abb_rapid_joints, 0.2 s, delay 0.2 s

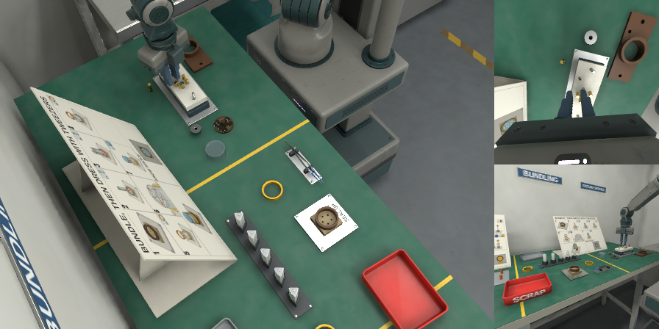R joints -32 9 -35 118 6 55 66, 451 -5 72, 0 -1 -100, -95 -31 0, 14. Torso joints 346. Camera 697 757 980, -25 -44 -86, -83 56 -5
MoveAbsJ [-31.8,8.6,-35.1,118.5,5.7,54.6,65.6], vmax, fine, tool0;
g_MoveTo 14.4;
Set_torso [346.0];

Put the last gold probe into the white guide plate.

MoveAbsJ [-25.9,16.4,-38.7,110.8,11.8,56.8,53.9], vmax, fine, tool0;
